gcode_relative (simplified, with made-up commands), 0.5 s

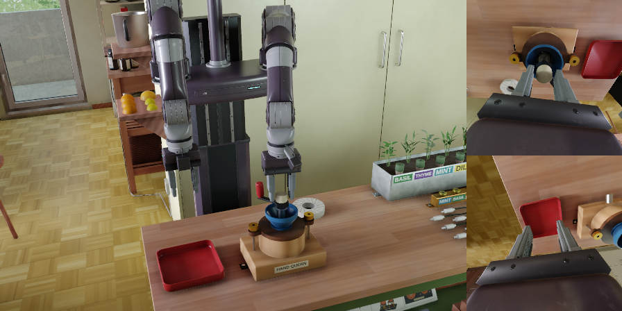R 453 -227 218, 0 0 -100, -1 100 0, 50. L 556 16 210, -1 1 -100, -14 -99 -1, 41. Base. Camera 1555 -349 807, -89 21 -41, 25 97 -5

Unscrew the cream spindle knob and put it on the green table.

T2 G91 G1 X-0.7 Y-0.6 Z0.0 A0.1 B0.0 C6.4 S21.5
